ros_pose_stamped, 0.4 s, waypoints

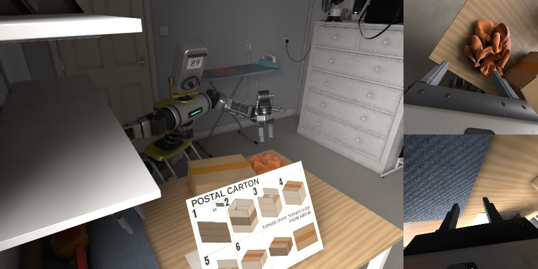R 318 -585 839, 37 22 -90, -11 98 19, 54. L 436 174 887, 24 -17 -95, 0 -98 18, 100. Base. Camera 910 -964 1495, -56 70 -44, 79 61 -2
right_pose: {position: {x: 0.3177, y: -0.5854, z: 0.8393}, orientation: {x: -0.036, y: 0.974, z: 0.104, w: 0.196}}
right_gripper: {position: 0.0538}
left_pose: {position: {x: 0.4360, y: 0.1744, z: 0.8871}, orientation: {x: 0.989, y: 0.012, z: 0.122, w: 0.087}}
left_gripper: {position: 0.0997}
base: {forward: 0.0000, left: 0.0000, turn_left: 0.000}

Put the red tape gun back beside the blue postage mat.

right_pose: {position: {x: 0.3193, y: -0.5789, z: 0.8386}, orientation: {x: -0.036, y: 0.974, z: 0.122, w: 0.186}}
left_pose: {position: {x: 0.4358, y: 0.1744, z: 0.8871}, orientation: {x: 0.989, y: 0.012, z: 0.122, w: 0.087}}
